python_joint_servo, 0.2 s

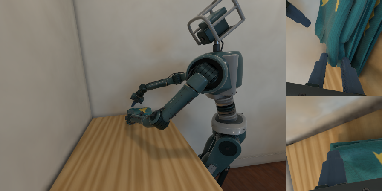R joints 72 9 -84 46 45 -53 -69, 719 -99 106, 62 -3 -79, -69 -49 -53, 0. L joints 40 20 -50 58 112 -25 15, 642 47 64, 59 -74 -32, -20 25 -95, 25. Torso joints 445. Base. Camera -65 970 510, 51 -83 -23, -86 -51 -7
right.servo_j([1.259, 0.156, -1.471, 0.802, 0.793, -0.920, -1.206])
right.gripper.move(0.000)
left.servo_j([0.704, 0.343, -0.877, 1.019, 1.949, -0.434, 0.254])
left.gripper.move(0.025)
torso.move(0.445)
base.move(0.000, 0.000, 0.000)

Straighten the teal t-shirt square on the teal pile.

right.servo_j([1.256, 0.151, -1.472, 0.791, 0.787, -0.909, -1.205])
left.servo_j([0.712, 0.329, -0.877, 1.001, 1.946, -0.435, 0.252])
